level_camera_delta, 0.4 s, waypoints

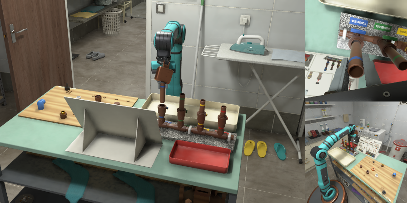R 60 695 1525, 0 100 0, 99 0 10, 24. Base. Camera 1811, 1 46 89, 100 -2 0

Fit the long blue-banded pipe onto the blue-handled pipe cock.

R500513500500500500476 B500500500
